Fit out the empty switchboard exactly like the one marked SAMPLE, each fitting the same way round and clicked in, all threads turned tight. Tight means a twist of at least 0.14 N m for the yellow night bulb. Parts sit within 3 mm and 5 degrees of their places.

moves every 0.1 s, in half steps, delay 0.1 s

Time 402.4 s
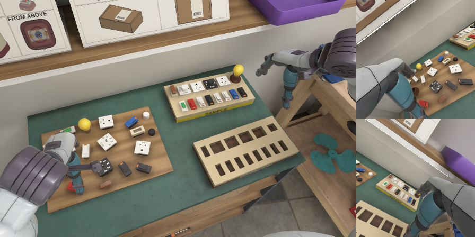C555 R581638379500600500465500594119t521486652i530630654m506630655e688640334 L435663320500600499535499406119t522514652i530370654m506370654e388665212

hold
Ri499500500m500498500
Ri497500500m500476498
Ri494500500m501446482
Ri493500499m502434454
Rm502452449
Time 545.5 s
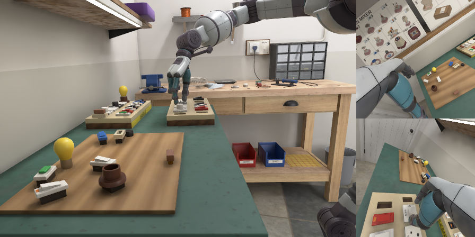C514 R499540498500600499444499417025t522526653i522589655m509555584e595447587 L500462354501600500600499493119t522514652i530370654m506370654e575477275

R522496539m500499506
R521502537m500499505
R517504526m500500502
R508512512m500500501
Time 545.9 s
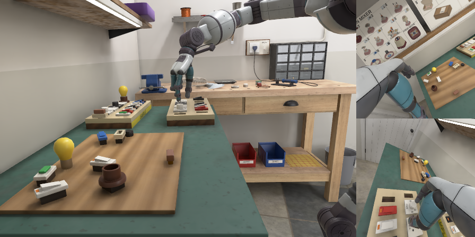C514 R503538503500600500444499417027t522525653i522591655m509555591e602449590 L500462353501600500600499493119t522514652i530370654m506370654e575477275

R501518504
R497522499e487498494
R499522498e487498494
R503520501502500499500
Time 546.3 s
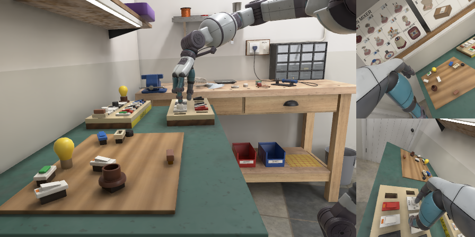C514 R504541505500600499444499417027t522525653i522590655m509555592e602450590 L500462354501600500600499493119t522514652i530370654m506370654e575477275

R503524503
Ri500503500
hold
Ri500504501
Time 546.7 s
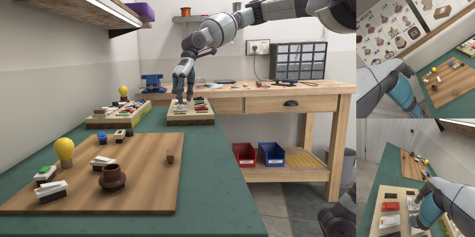C514 R504542505498600499444498417026t522525653i522589654m509555592e602450590 L501462353501600500600499493119t522514652i530370654m506370654e575477275

Ri499504501
Rt500498500i499507501
R501514504t500494500i499512501
R501504502t500491500i499517501
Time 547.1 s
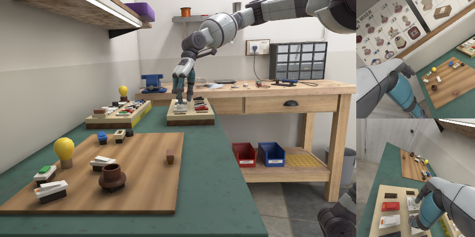C514 R504542505498600498444498417027t522524653i522590654m509555592e602450591 L501462353501600500600499493119t522514652i530370654m506370654e575477275

R497494499i499518501
R490484491503504497500i499516500
R475472471502514499500t500498500i500503500
R462470452502524499500i500494500
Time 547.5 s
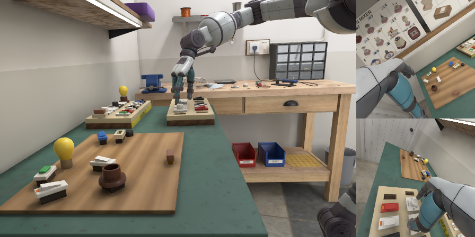C514 R503540504500600500442500419045t521516653i521608655m509555592e602449590 L500462354501600500600499493119t522514652i530370654m506370654e575477275

R447480434502534499500i501492500
R435494423501540502500e422484457
R430502414501544502500i500498500e416522455
R427502411501546502500e416548453
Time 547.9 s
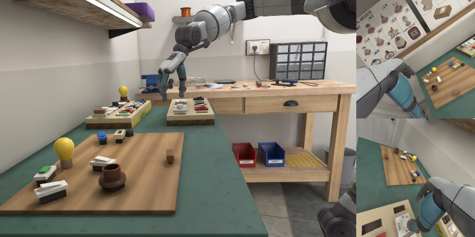C514 R491536490501600500423501436042t521516653i522601655m509555592e589444583 L500462353501600500600499493119t522514652i530370654m506370654e575477275

R422502409501550502500e407542439
R416502400499552504500e396524420
R414508392501554504500e387518400
R414522392501554504500e388524386
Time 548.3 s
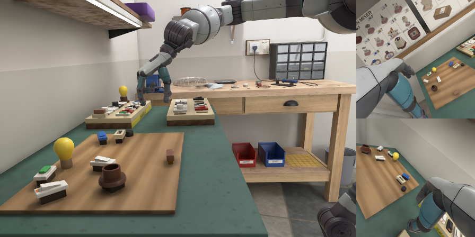C514 R474537470502600499405501468042t521515653i521600655m509555592e568451570 L500462354501600500600499493119t522514652i530370654m506370654e575477275

R418532399501552504500e400530383
R434540421501542504500e421532394
R453540444501530504500
R475530471501516504500
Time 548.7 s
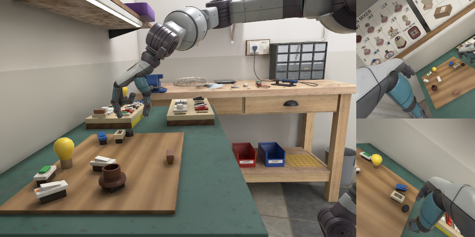C514 R458543450501600499400501502042t522515653i521600655m509555592e547456546 L500462353501600500600499493119t522514652i530370654m506370654e575477275

R492522490501508504500
R500512500
R500506500
hold
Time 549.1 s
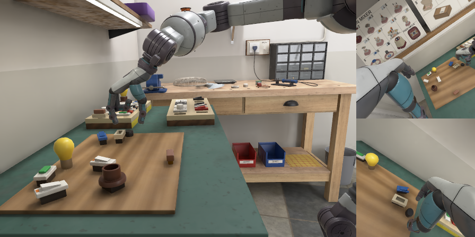C514 R456547448500600499400500508042t522515653i521600655m509555592e543460539 L500462354501600500600499493119t522514652i530370654m506370654e575477275

hold
hold
hold
R503520501499498498500t500502500i500498500
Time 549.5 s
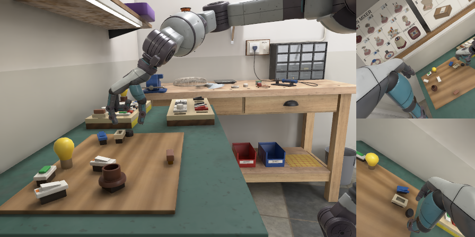C514 R456547448500600499400500508042t522515653i521600655m509555592e543460539 L500462353501600500600499493119t522514652i530370654m506370654e575477275

R504536499t500505500i500494500
R504542499499498498500t500509500i501491500e496518495
R499532498t500511500i501490500
R500520500t500510500i501489500
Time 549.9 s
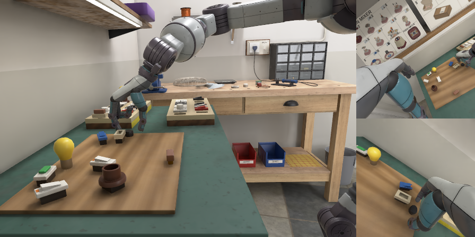C514 R457554448501600499400501506032t522522653i522593655m509555592e543463539 L500462354501600500600499493119t522514652i530370654m506370654e575477275

R500508500t500509500i501489500
Rt500509500i501489500
Rt500510500i501495500
Rt500503500i501495500
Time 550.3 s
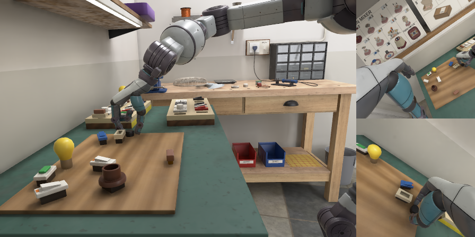C514 R457556448501600499400501506014t522533653i523580655m509555592e543465538 L500462354501600500600499493119t522514652i530370654m506370654e575477275

R500502500t500501499i501496499
Rt501507498i502488497m500499498
R500500500t501515496i502483495m500499496
R501488502500498500500t502518495i503482494
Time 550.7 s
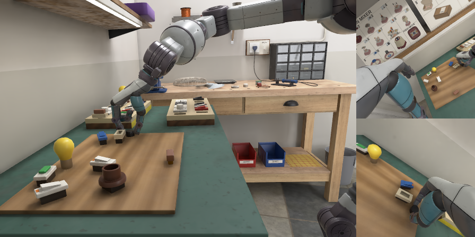C514 R456556448501600499400501506011t521534653i524577655m509554591e543465538 L500462354501600500600499493119t522514652i530370654m506370654e575477275

R505474507500496500500t502520495i503482495m500500496
R513454525500492500500m500500496
R525440546500484500500t502519495i502482494m500500496e538458559
R538430573500474500500m500500496e559448585
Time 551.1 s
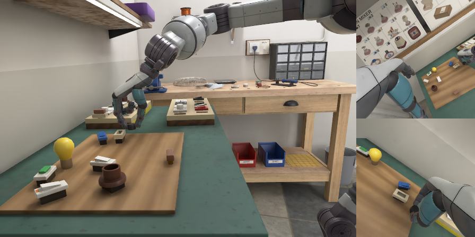C514 R458549451501600499400501501010t521536653i525577655m509554586e545462542 L500462353501600500600499493119t522514652i530370654m506370654e575477275

R550428595499466498500t503516495i502483494m500500496e581450605
R557442609499462498500i502484495m500500496e595462609
R559456615499460498500e607470607
R561476614499458498500t503518495i503483494m500501498e610480597
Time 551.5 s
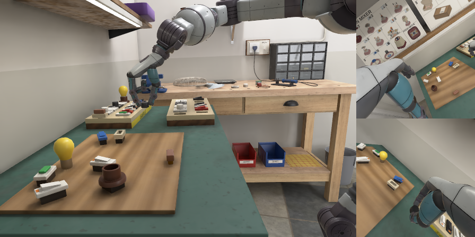C514 R469535471500600500403500477010t522535653i524577655m509554581e561452563 L500462354501600500600499493119t522514652i530370654m506370654e575477275

R561492614499458496500t502518495m500501498e608494585
R561500614499458496500i503482494m500502498e606498573
R559500615497458499500m500501499
R559500615497460499500t502519495
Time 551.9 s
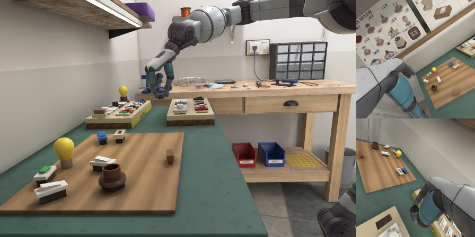C514 R482533495499600500415500448011t522535653i524577655m509556578e584450581 L500462354501600500600499493119t522514652i530370654m506370654e575477275

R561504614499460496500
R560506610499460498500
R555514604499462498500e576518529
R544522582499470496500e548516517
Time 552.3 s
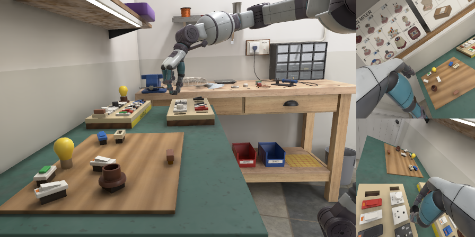C514 R495534519498600500433499426011t522535653i524577655m509556578e605455592 L500462354501600500600499493119t522514652i530370654m506370654e575477275

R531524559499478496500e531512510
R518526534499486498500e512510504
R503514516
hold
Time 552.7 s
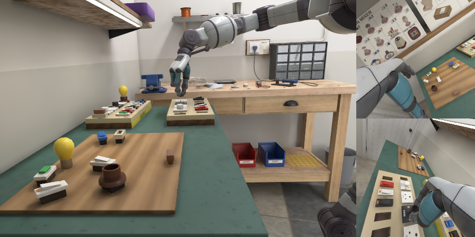C514 R501538530499600499444498417002t522541652i525571653m509556578e613457595 L500462354501600500600499493119t522514652i530370654m506370654e575477275

R500504500t500507498
Rt500504499i501498499
Rt499491503i498513504m500498511
Rt499491503
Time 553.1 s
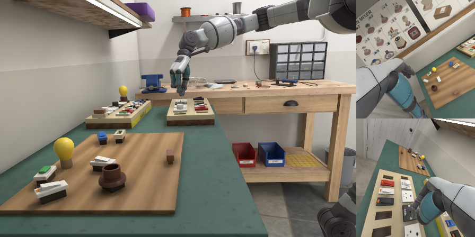C514 R501539530499600499444499417000t523548650i526564651m509556578e613458595 L500462354501600500600499493119t522514652i530370654m506370654e575477275

Rm499500508
Rm499502504
Rm500500503
Rm500500503
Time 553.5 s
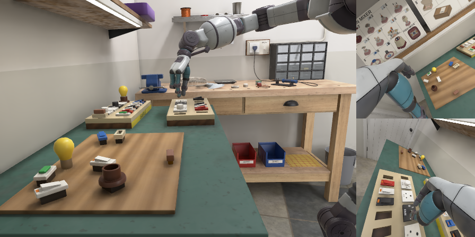C514 R501539530499600499444499417006t522540653i524577655m508555589e613458595 L500462354501600500600499493119t522514652i530370654m506370654e575477275

hold
Rm500500502
Rm500500501
hold
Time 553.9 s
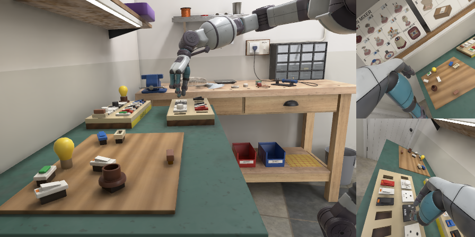C514 R501539530499600499444499417006t522539653i524577655m509555593e613458595 L500462354501600500600499493119t522514652i530370654m506370654e575477275

hold
hold
hold
hold
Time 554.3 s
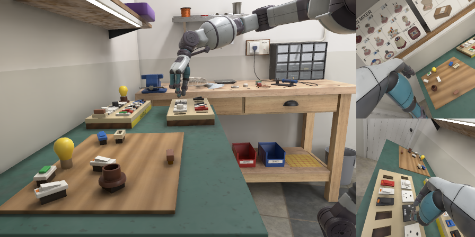C514 R501539530499600499444499417006t522539653i524577655m509555593e613458595 L500462354501600500600499493119t522514652i530370654m506370654e575477275

hold
hold
hold
hold
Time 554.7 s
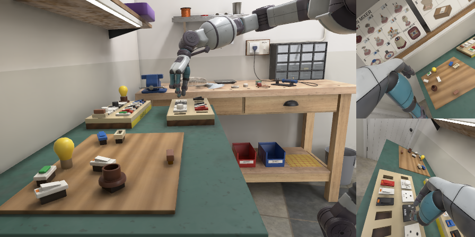C514 R501539530499600499444499417006t522539653i524577655m509555593e613458595 L500462354501600500600499493119t522514652i530370654m506370654e575477275

hold
hold
hold
hold
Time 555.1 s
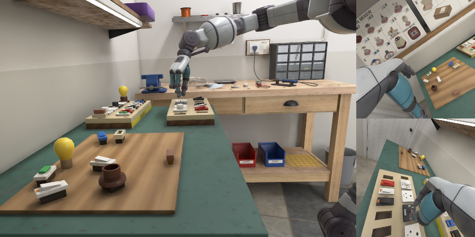C514 R501539530499600499444499417006t522539653i524577655m509555593e613458595 L500462354501600500600499493119t522514652i530370654m506370654e575477275

hold
hold
R499490498500502500500t499496500i499504500
R495478491500506500500t500492500i499508500
R482470472500518500500t500490500i499510500
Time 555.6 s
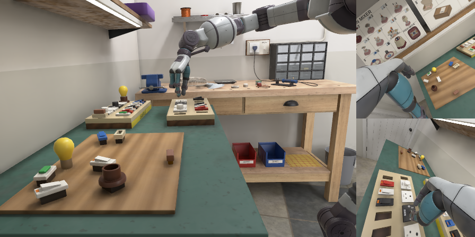C514 R501539530499600499444499417007t522538653i524578655m509555593e613457595 L500462354501600500600499493119t522514652i530370654m506370654e575477275

R468470452500530500500t500489500i498511500
R459480436502538499500t500489500i499511500
R456494429502544499500t500489500i499511500e449478482
R453500427501546502500t500488500i499511500
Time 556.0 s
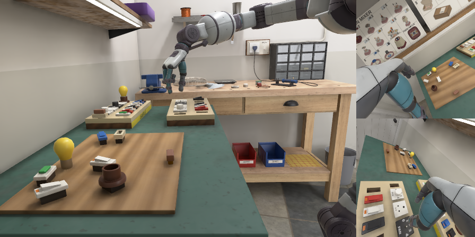C514 R494533519501600500426500433029t521524653i522593655m509555593e608455593 L500462354501600500600499493119t522514652i530370654m506370654e575477275

R455500427501546502500t500488500i499511500e441498476
R455500425501546502500t500488500i500511500e435518472
R452500424501548504500t500489500i500511500
R448498417501552504500t500492500i500508500
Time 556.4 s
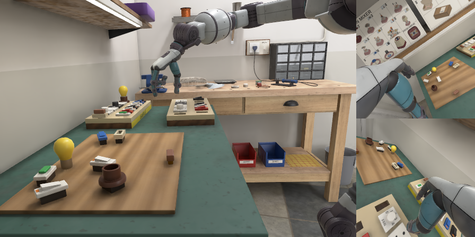C514 R485533506501600499409501458048t521511653i521605655m509555593e595454587 L500462354501600500600499493119t522514652i530370654m506370654e575477275

R442500408503558501500
R437500399503562501500e376504412
R433500392503566501500e370502395
R429500389503568503500e367504375
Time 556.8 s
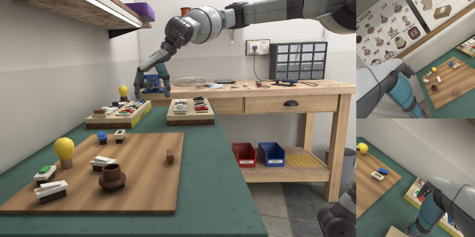C514 R472533484501600499400501504060t521503653i521613655m509555593e573456574 L500462354501600500600499493119t522514652i530370654m506370654e575477275

R431500387503568501500e372506358
R433502388503568501500e382510344
R434504390503568501500e396514335
R435510393503566501500e410522328
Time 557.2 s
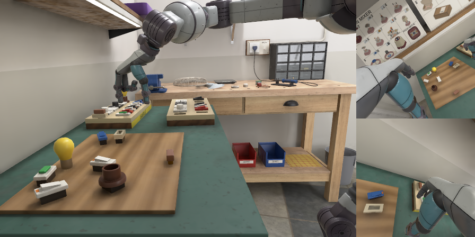C514 R458533464501600498411502546060t521503653i521613655m509555593e547457545 L500462354501600500600499493119t522514652i530370654m506370654e575477275

R438520397504564501500e429530326
R442530402504560501500e442536321
R451538415503552501500e460538338
R462542433503542501500
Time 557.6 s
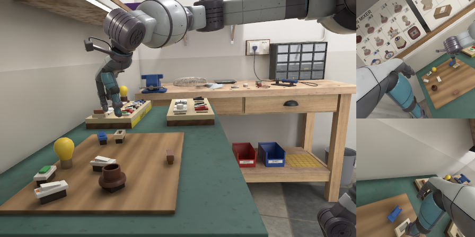C514 R443538440501600498446502584060t521503653i521613655m509555593e531463509 L500462353501600500600499493119t522514652i530370654m506370654e575477275

R475532458501526502500
R491526480501512502500
R497514497
R500508500
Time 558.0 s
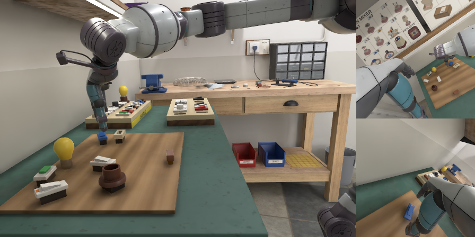C514 R439545432501600499461502592060t521503653i521613655m509555593e528469488 L500462353501600500600499493119t522514652i530370654m506370654e575477275

hold
R500502500
hold
hold
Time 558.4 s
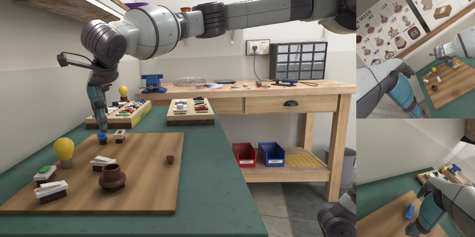C514 R439545432500600499461501592060t521503653i521613655m509555593e528470488 L500462354501600500600499493119t522514652i530370654m506370654e575477275

R499520503500502500500t500502500i500501500
R496538501t500505500i500497500
R496542501501502502500t500509500i500494500
R497532499t500511500i500490500
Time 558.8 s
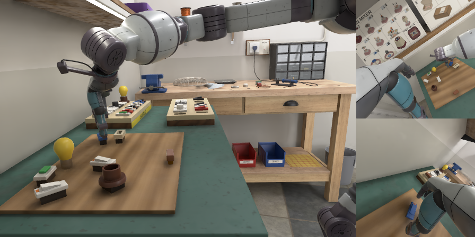C514 R438550432500600499462501593057t521506653i521611655m509555593e528473487 L500462354501600500600499493119t522514652i530370654m506370654e575477275

R499520498t500511500i500490500
R500510500t500511500i500490500
Rt500509500i500490500
Rt500508500i501490500
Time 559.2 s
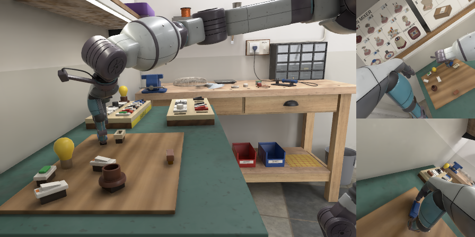C514 R438554432500600499463501593037t521520653i521599655m509555593e528475486 L500462354501600500600499493119t522514652i530370654m506370654e575477275

Rt500504499i501493499m500500499
Rt501515497i502483497m500500496
Rt503526494i504473494
R502498499t503529493i504472493m500500496
